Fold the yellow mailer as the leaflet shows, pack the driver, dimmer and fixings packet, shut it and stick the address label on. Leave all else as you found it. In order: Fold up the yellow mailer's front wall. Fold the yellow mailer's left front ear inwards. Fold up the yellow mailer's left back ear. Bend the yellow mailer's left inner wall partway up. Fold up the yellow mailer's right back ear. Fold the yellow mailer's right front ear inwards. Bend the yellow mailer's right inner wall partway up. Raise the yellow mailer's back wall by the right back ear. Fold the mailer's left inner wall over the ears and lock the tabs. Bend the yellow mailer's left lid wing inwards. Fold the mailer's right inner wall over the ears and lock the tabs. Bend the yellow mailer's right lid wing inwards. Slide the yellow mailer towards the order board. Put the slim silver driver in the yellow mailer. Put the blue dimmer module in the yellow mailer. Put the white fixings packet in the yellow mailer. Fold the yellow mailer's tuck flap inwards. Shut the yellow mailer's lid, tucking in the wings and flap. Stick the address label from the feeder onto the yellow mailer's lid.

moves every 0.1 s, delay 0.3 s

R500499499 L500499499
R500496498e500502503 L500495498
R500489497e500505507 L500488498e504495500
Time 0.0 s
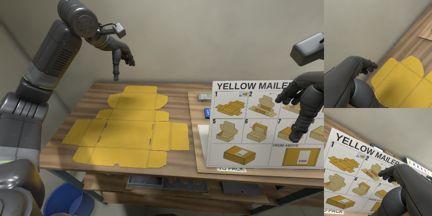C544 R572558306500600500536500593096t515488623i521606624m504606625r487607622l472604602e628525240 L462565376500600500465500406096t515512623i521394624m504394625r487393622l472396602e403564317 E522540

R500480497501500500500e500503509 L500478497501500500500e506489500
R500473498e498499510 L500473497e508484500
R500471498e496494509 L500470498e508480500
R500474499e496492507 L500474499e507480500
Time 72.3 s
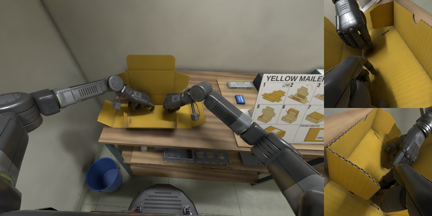C551 R514640361498596526400496507000t515541624i519554626m505551624r487550620l473552609e590603295 L477643362502600503401502488039t513489614i515413616m506456574r490460566l479461559e404573307 E502550

Li502504502
L497516498t502501502
L497499493t503501502i502505502
L496480487
R503520500 L495461484t502501501i502505501
R503520500498500497500 L493450485t500501500i499500499e479470491
R503519500 L488453486499499500500t499501500i498498499l501500499e479472489
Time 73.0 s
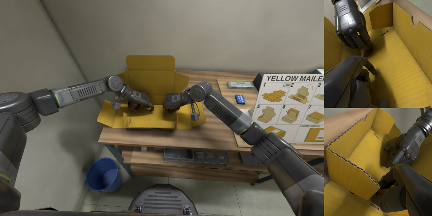C551 R513640361497597526400495507000t516540624i519553626m505551624r487550620l473552609e590603294 L476642360501600501401501489038t515489615i516416618m506456574r490460566l478461560e403572306 E502550

L484459488499496500500i498498499e478477485
R503519500 L481470490499491500500e477481482
L480477492499487500500i500499499e479485481
L480483493499484500500e479488479
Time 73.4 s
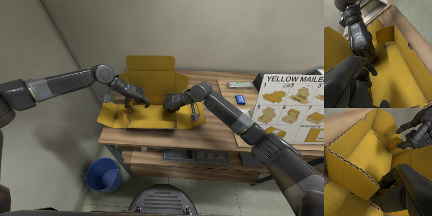C551 R513640360498597526400496507000t516540624i519553626m505551624r487550620l473552609e590603294 L473623353500600501401500487039t515490616i516417617m506456574r490460566l478461560e395562302 E502550

L481485494499483500500e481489479
L480486494499482500500
L482488495499483500500
L488493497499489500500
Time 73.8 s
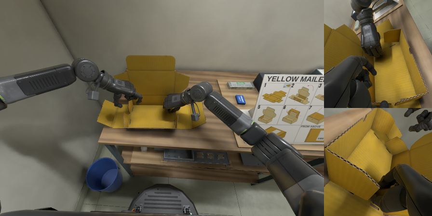C551 R513640360498597526400496507000t516540624i519553626m505551624r487550620l473552609e591603294 L465614349500600500405500469039t515491616i515416616m506456574r490460566l479461559e386555294 E502550

L496497500499495500500
hold
hold
hold
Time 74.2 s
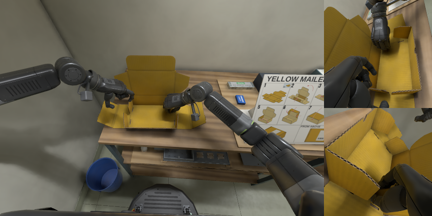C551 R514640360498597526400496507000t516540624i519553626m505551624r487550620l473552609e591603294 L459609346501600500413500451040t515491616i515415616m506456574r490460566l479461559e380552286 E502550

hold
L500501503
L500502504
L500503504
hold
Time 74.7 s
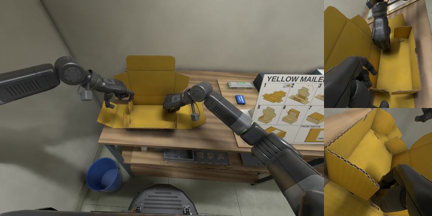C551 R513640360498597526400496507000t516540624i519553626m505551624r487550620l473552609e591603294 L459609346501600499413500451040t515491616i515415616m506456574r490460566l479461559e380552286 E502550

hold
L501501503
hold
hold
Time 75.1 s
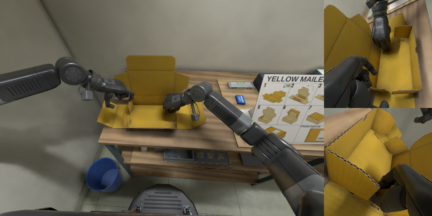C551 R514640360498597526400496507000t516540624i519553626m505551624r487550620l473552609e591603294 L459610347501600499413500451040t515491616i515415616m506456574r490460566l479461559e380552286 E502550

Lt500501501i499499502
Lt501506505i499493506
Lt500513508i499485508
Lt497517506i501486506
Lt500514502i502489501
Lt502507500i501494499
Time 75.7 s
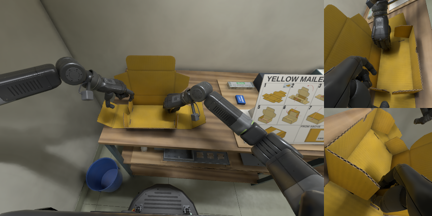C551 R514640360498597526400496507000t516540624i519553626m505551624r487550620l473552609e591603294 L459610347501600499413500451043t515493617i514413619m506456574r490460566l479461559e380552286 E502550

Lt501504499
hold
hold
hold
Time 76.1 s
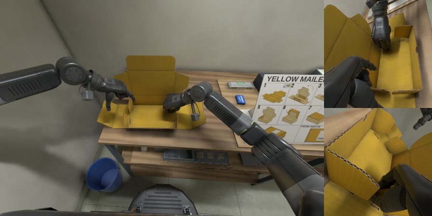C551 R514640360498597526400496507000t516540624i519553626m505551624r487550620l473552609e591603294 L459610347501600499413500451069t515510623i515396624m506456574r490460566l479461559e380552286 E502550

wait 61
L485503502498492499500t500494502i500502501
L470507502496485497500t501487502i500507502
L462509501496481496500t500484502i500512502
L462509501496480496500t500488500i500512501
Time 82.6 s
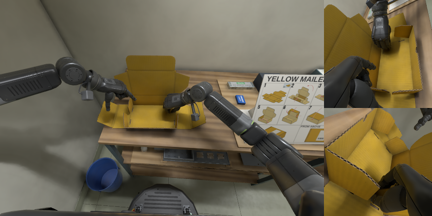C551 R514640360498597526400496507000t516540624i519553626m505551624r487550620l473552609e591603294 L459610347501600499413500451072t515512623i515394624m506456574r490460566l479461559e380552286 E502550

L463509502495480497500t500491500i500506499
L465509503495481497500t500498499
L469509503496481496500t500496500i500505499
L473509504497480495500t500495500i500501500
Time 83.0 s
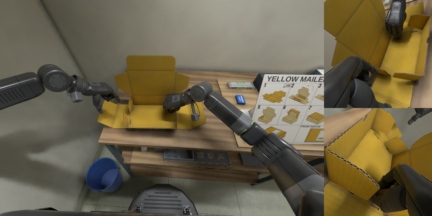C551 R514640360498597526400496507000t516540624i519553626m505551624r487550620l473552609e591603294 L444613347507600495430501429047t515495625i515409627m506456574r490460566l479461559e374553276 E502550

L478509505498480495500t501484499i501512500m500500497r500500498l500499498
L481509505498481495500t500499500i500503500m500501500r500500501l500499500
L483509505498481495500t500494499i500509499m500500499r500500499
L483509505498480495500t499507500i499498499m500500501r500500501l500500501
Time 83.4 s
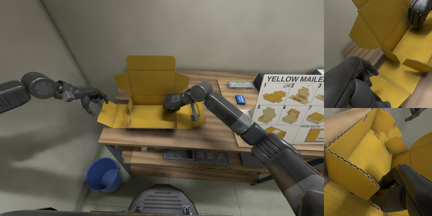C551 R514640360498597526400496507000t516540624i519553626m505551624r487550620l473552609e591603294 L432617347516598493452501412040t515490625i515413626m506456574r490460566l479461559e371554267 E502550

L483509505498480495500l500501501
L483511505498481495500i500496500m500500501
L487518504498485496500t500502500
L491527503499488497500e500502501
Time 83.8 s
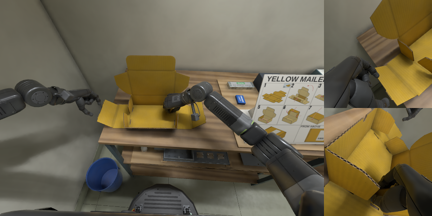C551 R514640360498597526400496507000t516540624i519553626m505551624r487550620l473552609e591603294 L424620348525597496478501402033t515486624i515419625m506457573r490460566l478460559e369554263 E502550

L496539503499492498500e503505510
L500545503
L502533502
L502514501
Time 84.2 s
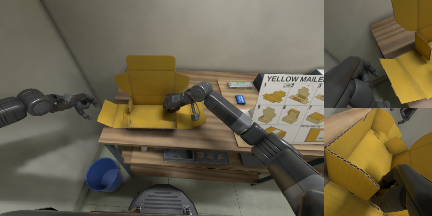C551 R514640361498597526400496507000t516540624i519553626m505551624r487550620l473552609e591603294 L420627349530595499496500400038t515490624i515417625m506457574r490460566l478461560e369555261 E502550

hold
hold
hold
hold
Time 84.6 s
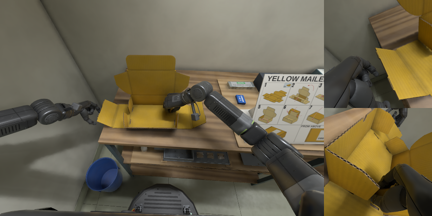C551 R514640360498597526400496507000t516540624i519553626m505551624r487550620l473552609e591603294 L420639349531595500500500400038t515490624i515417625m506457574r490460566l478461560e370558265 E502550

hold
hold
L501499503
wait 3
L512502501500500498500
L522502501500500497500
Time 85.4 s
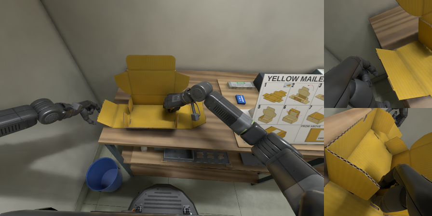C551 R514640360498597526400496507000t516540624i519553626m505551624r487550620l473552609e591603294 L420639350531595500500500400038t515490624i515417625m506457574r490460566l478461560e370558265 E502550

L524499502501502497500
L519496502503504499500
L517496502504506500500
L517499502505508500500
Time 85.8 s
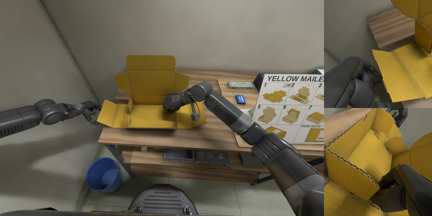C551 R514640360498597526400496507000t516540624i519553626m505551624r487550620l473552609e591603294 L424639349533594500500500400038t515490624i515417625m506457574r490460566l478461560e371559266 E502550

L517502502505508500500
L516504502505508500500
L512502501506505499500
L506500500508501498500
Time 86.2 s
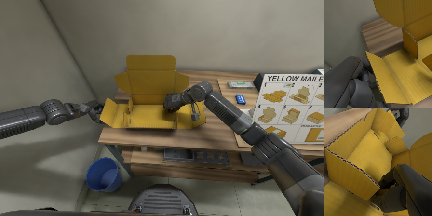C551 R514640360498597526400496507000t516540624i519553626m505551624r487550620l473552609e591603294 L431638350534594502492505400038t515490624i515417625m506457574r490460566l478461560e372560268 E502550

L504498499510499498500
L503498499510499498500i500500501
L504497500511499498500
L504498500511499497500
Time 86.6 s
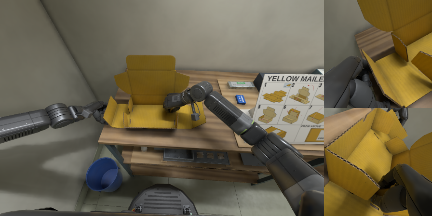C551 R514640360498597526400496507000t516540624i519553626m505551624r487550620l473552609e591603294 L435639350536593509485515402038t515490624i515416625m506457574r490460566l478461560e372562267 E502550

L505498499511498497500
L506498499511497497500
L508498498512493497500
L509497497512489497500
